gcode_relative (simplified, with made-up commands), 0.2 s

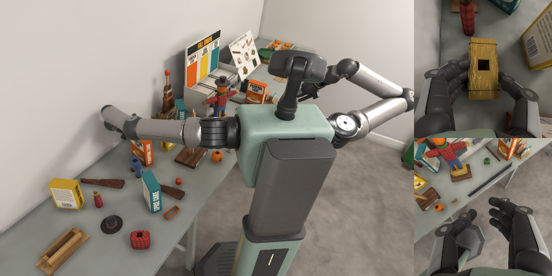R 450 -229 383, 56 26 -79, 36 -93 -5, 22, tips 0 -21 145, 23 19 146, 0 19 146, -23 19 146. L 584 554 41, 45 -52 -72, -72 -69 6, 49, tips 0 35 145, 23 -32 146, 0 -33 147, -23 -32 147. Base. Camera -716 385 1095, 76 -12 -63, -11 -99 6

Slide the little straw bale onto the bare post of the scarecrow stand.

T1 G91 G1 X0.0 Y0.0 Z0.0 A0.0 B0.0 C0.0 S22.7
T2 G91 G1 X0.0 Y0.0 Z0.0 A0.0 B0.0 C0.0 S33.7
T2 M100 (thumb) 0.0 -3.0 -1.5
T2 M100 (index) 0.0 1.6 -0.5
T2 M100 (middle) 0.0 3.1 -0.6
T2 M100 (ring) 0.0 3.1 -0.7
